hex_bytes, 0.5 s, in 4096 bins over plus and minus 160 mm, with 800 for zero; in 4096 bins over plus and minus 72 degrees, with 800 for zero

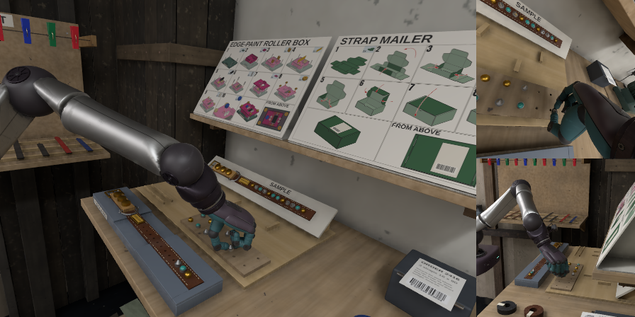R 17 367 505, 0 100 0, 95 0 32, 2, tips 18 33 107, 19 57 108, 7 43 68, -10 41 61, -21 40 55. Base. Camera 402, 2 30 95, 100 -8 0

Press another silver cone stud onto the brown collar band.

80537E7EA800800800FFF8048417DD80E7C97DE8018187C98018127CB7F88117CA800800800
